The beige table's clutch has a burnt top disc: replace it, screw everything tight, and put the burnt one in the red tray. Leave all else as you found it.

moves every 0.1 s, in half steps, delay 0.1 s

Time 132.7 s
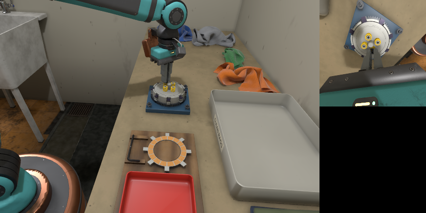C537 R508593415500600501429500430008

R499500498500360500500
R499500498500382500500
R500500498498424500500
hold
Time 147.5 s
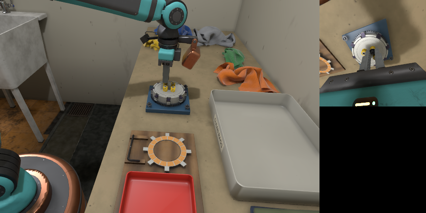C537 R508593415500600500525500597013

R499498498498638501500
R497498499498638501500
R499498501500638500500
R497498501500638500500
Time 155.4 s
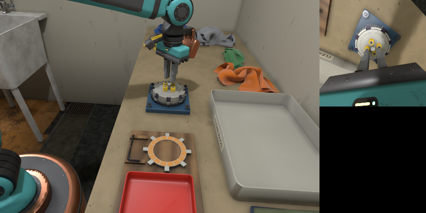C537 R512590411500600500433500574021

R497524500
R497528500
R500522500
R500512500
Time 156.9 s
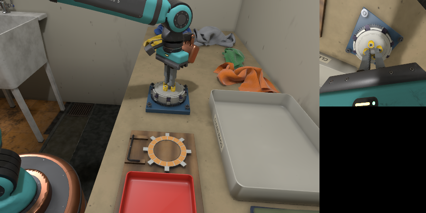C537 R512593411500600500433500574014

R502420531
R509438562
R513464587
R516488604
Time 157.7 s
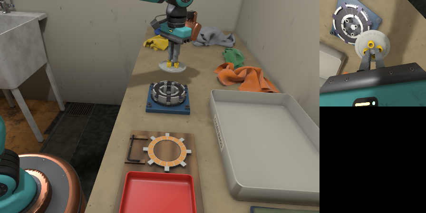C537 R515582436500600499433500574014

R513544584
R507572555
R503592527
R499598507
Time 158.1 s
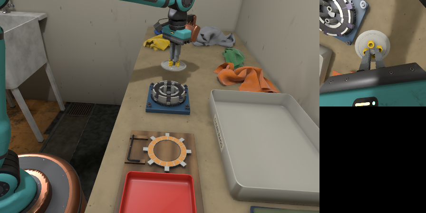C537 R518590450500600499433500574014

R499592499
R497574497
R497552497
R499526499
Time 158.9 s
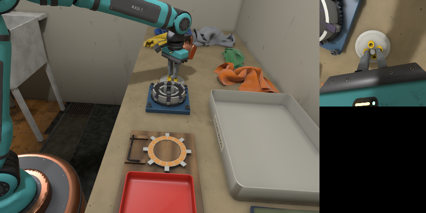C537 R517608450500600500433500574021

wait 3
R500498497
hold
hold
R500472497
R498444496500494500500
R497412492500472500500
R494400480500446500500
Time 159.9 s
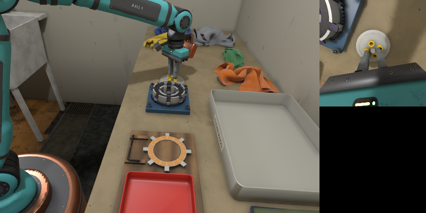C537 R518605450500600500432500574021

R486416449500426500500
R479446416500418500500
R474476400500422500500
R476494402500430500500
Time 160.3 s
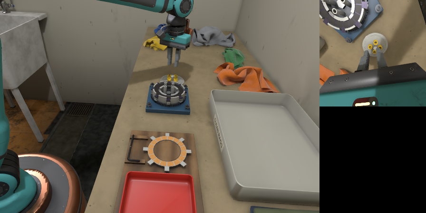C537 R516591444500600500410500545021

R483512430500444500500
R488524453500458500500
R492522477500474500500
hold
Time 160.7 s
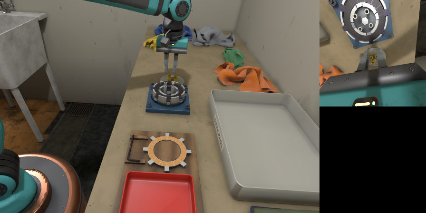C537 R513593430500600500400500508021

hold
hold
hold
R500518500
R500536500
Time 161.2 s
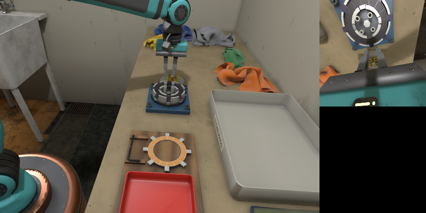C537 R512594429500600500400500504021

R500546500
R498538500
R498522498
hold
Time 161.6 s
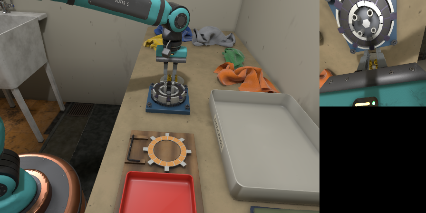C537 R512601429500600500400500505021

hold
hold
R498496500500500500479
hold
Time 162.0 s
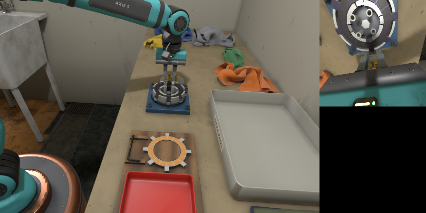C537 R512602429500600500400500505021

hold
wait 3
R500474498
R498452494
R501430472500506500500
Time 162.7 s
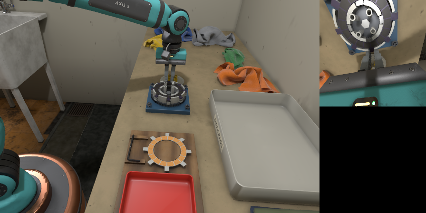C537 R512601429500600500400500505010

R501428444500512500500
R503446408500518500500
R503470381500522500500
R502488365500524500500
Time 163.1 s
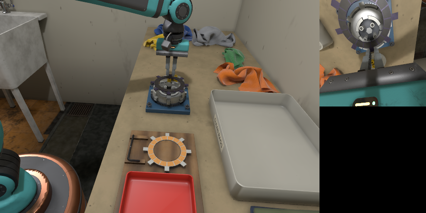C537 R513591422500600500401500510010

R503496360498526500500
R502498358498526500500
R502498356498526500500
R503498357498526500500
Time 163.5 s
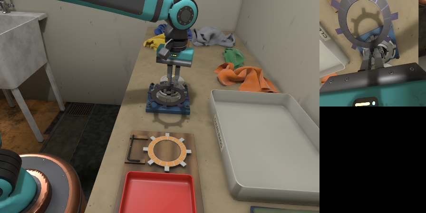C537 R514589399500600501403500525010

R503498355498526501500
R504498355498528501500
R503498356497528499500
R501498356497526499500
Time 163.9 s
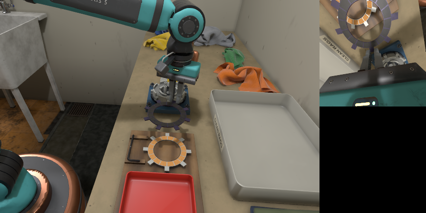C537 R514589374499600501408499539010

R501498353497526499500
R501498352498526501500
R500498352498526501500
R501500352498526501500
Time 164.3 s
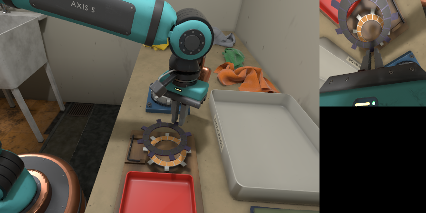C537 R515589350500600501415499553010

R500502355497526499500
R500518366497526500500
R501536386497524500500
R503552421497520500500
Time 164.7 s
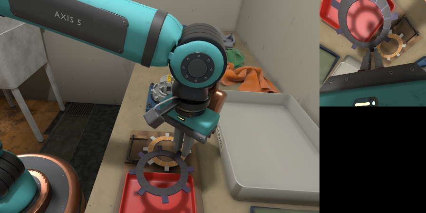C537 R515590325500600501425499566010

R501554455499514499500
R500538483499508499500
R499520496
R499504499
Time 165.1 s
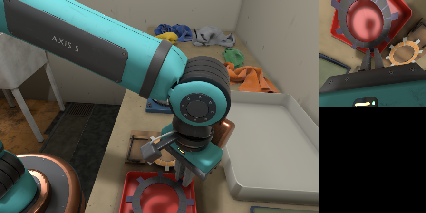C537 R516599315500600500432500573010

hold
hold
hold
hold
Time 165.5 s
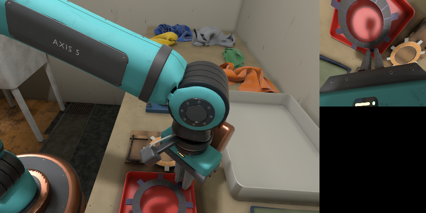C537 R516600315500600500432500573010

hold
R497496503
hold
hold
R497498503
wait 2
R499496501
R496504502
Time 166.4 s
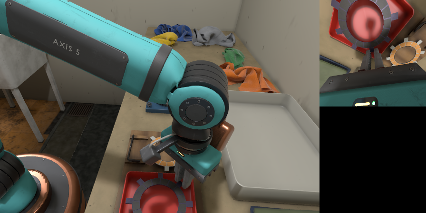C537 R516600315500600500432500573010

R492520503
R489538503
R490546505
R494544503
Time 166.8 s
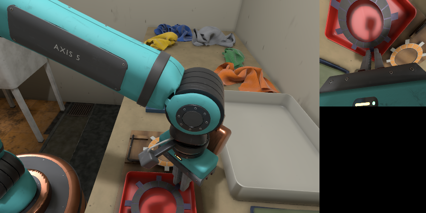C537 R515604315500600500432500573010

R497536503
R497524500
hold
R497502500500500500510
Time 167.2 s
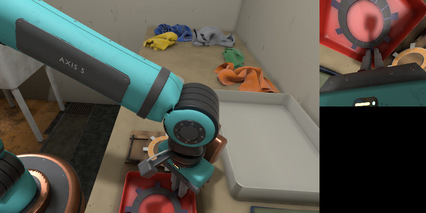C537 R515610316500600500432500573010

R497498500500500500505
hold
hold
hold
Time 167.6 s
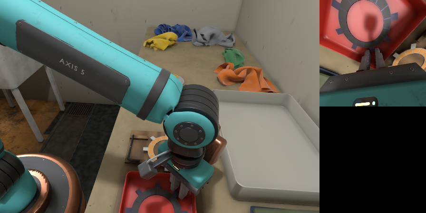C537 R515611315500600500432500573015

hold
R499470501500500500504
R499444507
R504428534
R509432566
R516456603
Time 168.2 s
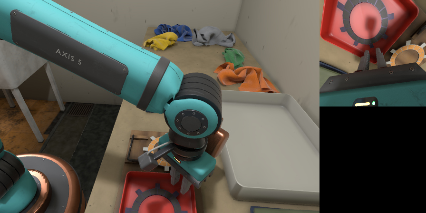C537 R515604317500600500432500573019

R520476625
R520492637
R519496635
R517498625
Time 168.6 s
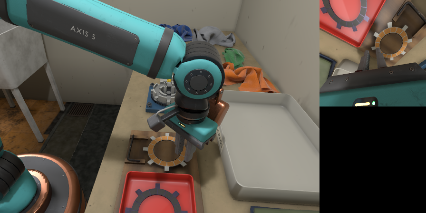C537 R518599336500600500432500573019

R516502608
R511516579
R507528551
R502526524
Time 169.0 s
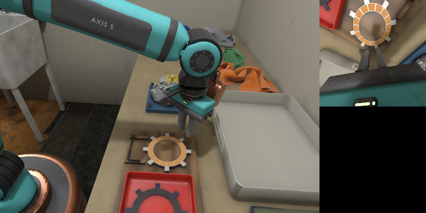C537 R521600356500600499432500573019

hold
hold
hold
R497514500500502500500
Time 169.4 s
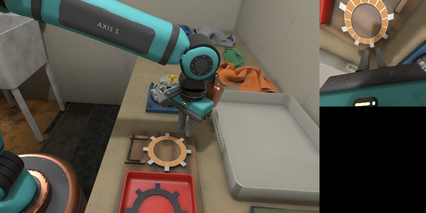C537 R522603358500600500432500573019

R497532500
R497540500
R499534501
R499518501
